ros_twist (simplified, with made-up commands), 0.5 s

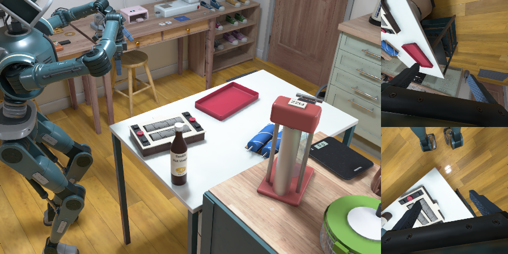R 415 -32 283, 0 0 -100, 0 100 0, 110. L 499 309 274, 61 -19 -77, 0 97 -23, 110. Base. Camera 365 -1688 1099, 19 80 -57, 98 -21 2

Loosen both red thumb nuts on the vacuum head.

right_twist: {linear: {x: 0.000, y: 0.000, z: 0.000}, angular: {x: 0.00, y: 0.00, z: 0.00}}
right_gripper: {position: 0.110}
left_twist: {linear: {x: 0.000, y: 0.000, z: 0.000}, angular: {x: 0.00, y: 0.00, z: 0.00}}
left_gripper: {position: 0.110}
cmd_vel: {linear: {x: 0.032, y: 0.119}, angular: {z: -0.340}}
